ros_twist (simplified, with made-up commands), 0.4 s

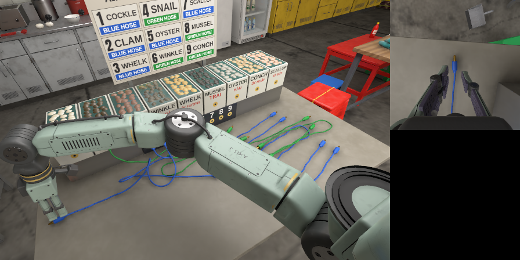R 686 513 60, -1 17 -98, 100 6 0, 29. Base. Camera 213 266 608, 68 -31 -67, -47 -88 -6

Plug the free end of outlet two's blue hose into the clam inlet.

twist: {linear: {x: 0.000, y: 0.001, z: -0.073}, angular: {x: 0.00, y: 0.00, z: 0.07}}
gripper: {position: 0.029}
cmd_vel: {linear: {x: 0.000, y: 0.000}, angular: {z: 0.000}}
